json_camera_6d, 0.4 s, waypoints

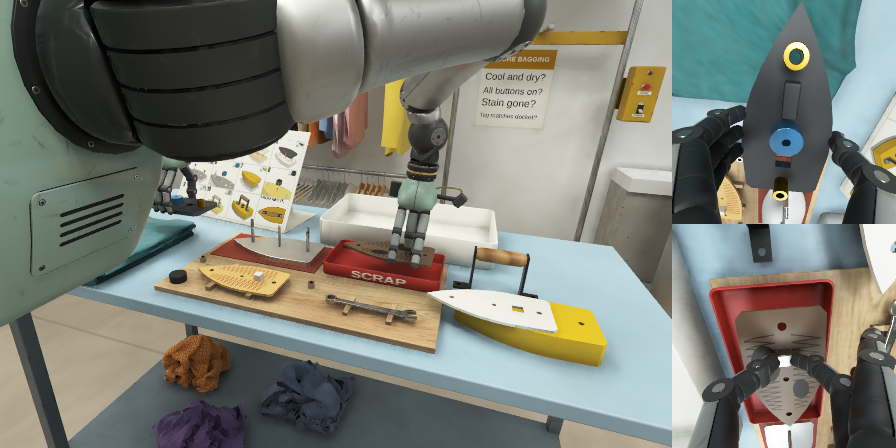R 157 45 836, -9 94 33, -31 29 -91, 9, tips 0 -13 144, 23 86 142, 0 13 145, -23 81 144. L -396 -57 980, -2 95 31, 32 -29 90, 89, tips 0 56 145, 23 -46 146, 0 -50 146, -23 -52 147. Base. Camera 417, 3 -94 -35
{"right": {"position": [0.157, 0.045, 0.836], "rotation": [0.945, 0.186, -0.267, -0.312, 0.287, -0.905], "gripper": 0.009, "thumb": [0.000, -0.013, 0.144], "index": [0.023, 0.086, 0.142], "middle": [0.000, 0.013, 0.145], "ring": [-0.023, 0.081, 0.144]}, "left": {"position": [-0.396, -0.057, 0.980], "rotation": [-0.949, -0.116, 0.294, 0.315, -0.291, 0.903], "gripper": 0.089, "thumb": [0.000, 0.056, 0.145], "index": [0.023, -0.046, 0.146], "middle": [0.000, -0.050, 0.146], "ring": [-0.023, -0.052, 0.147]}, "base": [0.000, 0.000, 0.000]}

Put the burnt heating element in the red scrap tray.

{"right": {"position": [0.155, 0.049, 0.838], "rotation": [0.945, 0.187, -0.267, -0.312, 0.288, -0.905], "gripper": 0.000, "thumb": [0.000, 0.014, 0.128], "index": [0.023, 0.089, 0.139], "middle": [0.000, -0.028, 0.117], "ring": [-0.023, 0.081, 0.144]}, "left": {"position": [-0.396, -0.060, 0.978], "rotation": [-0.949, -0.115, 0.295, 0.316, -0.292, 0.903], "gripper": 0.074, "thumb": [0.000, 0.015, 0.140], "index": [0.023, -0.025, 0.144], "middle": [0.000, -0.030, 0.145], "ring": [-0.023, -0.033, 0.146]}, "base": [0.000, 0.000, 0.000]}
